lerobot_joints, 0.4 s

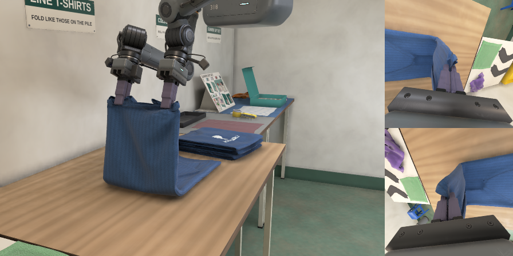R joints 13 -7 -6 100 -54 -92 -47, 525 -82 275, 37 12 -92, -88 -26 -39, 7. L joints 86 15 -110 101 -75 -30 104, 479 71 275, 37 11 -92, 88 27 39, 5. Torso joints 635. Base. Camera 1168 781 423, -73 -65 -21, -67 75 0
{"right_j1.pos": 12.6, "right_j2.pos": -7.3, "right_j3.pos": -6.1, "right_j4.pos": 100.5, "right_j5.pos": -53.5, "right_j6.pos": -91.9, "right_j7.pos": -47.1, "right_grip.pos": 8, "left_j1.pos": 86.2, "left_j2.pos": 14.9, "left_j3.pos": -110.1, "left_j4.pos": 101.1, "left_j5.pos": -75.3, "left_j6.pos": -29.8, "left_j7.pos": 104.1, "left_grip.pos": 5, "t1.pos": 635.1, "forward.pos": 0.0, "left.pos": 0.0, "turn_left.pos": 0.0}

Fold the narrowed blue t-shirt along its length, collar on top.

{"right_j1.pos": 3.5, "right_j2.pos": -8.0, "right_j3.pos": -4.1, "right_j4.pos": 111.5, "right_j5.pos": -56.2, "right_j6.pos": -92.4, "right_j7.pos": -48.1, "right_grip.pos": 5, "left_j1.pos": 91.4, "left_j2.pos": 7.5, "left_j3.pos": -117.8, "left_j4.pos": 108.6, "left_j5.pos": -75.6, "left_j6.pos": -29.0, "left_j7.pos": 119.7, "left_grip.pos": 0, "t1.pos": 635.6, "forward.pos": 0.0, "left.pos": 0.0, "turn_left.pos": 0.0}
